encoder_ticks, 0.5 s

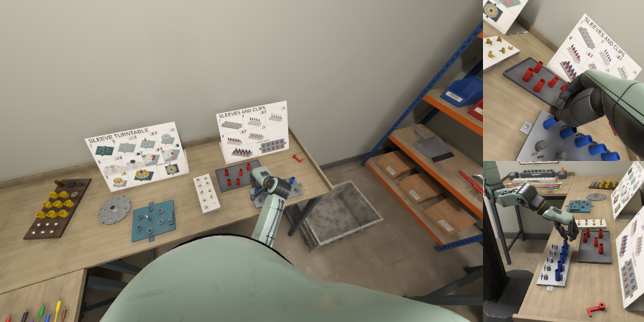R joints 40 3 105 29 -72 -40, 535 -236 79, 14 0 -99, 99 0 14, 6, tips 20 48 148, 32 74 150, 9 73 150, -13 49 74. Torso joints 761. Base. Head -17 52. Camera 101 -22 884, 59 -18 -79, -29 -96 0
2506,2081,3240,2374,1224,1592,6,20,48,148,32,74,150,9,73,150,-13,49,74,761,0,0,2048,1854,2640

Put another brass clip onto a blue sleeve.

2404,2067,3305,2241,1225,1783,8,20,47,149,32,75,150,9,74,150,-13,49,75,761,0,0,2048,1854,2640
